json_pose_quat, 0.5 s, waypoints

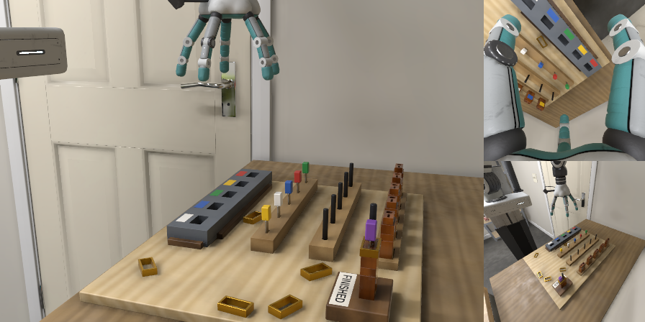R 421 344 275, 0 0 -100, 0 100 0, 158, tips 0 -90 147, 85 -28 147, 53 73 147, -53 73 147, -85 -28 147. Base. Camera 864 -462 343, -45 86 -25, 89 46 -1
{"arm": {"position": [0.421, 0.344, 0.275], "rotation": [0.001, 0.000, -1.000, 0.001], "gripper": 0.158, "thumb": [0.000, -0.090, 0.147], "index": [0.085, -0.028, 0.147], "middle": [0.053, 0.073, 0.147], "ring": [-0.053, 0.073, 0.147], "little": [-0.085, -0.028, 0.147]}, "base": [0.000, 0.000, 0.000]}

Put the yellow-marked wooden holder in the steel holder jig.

{"arm": {"rotation": [0.000, 0.000, -1.000, 0.000]}, "base": [0.004, 0.119, 0.004]}
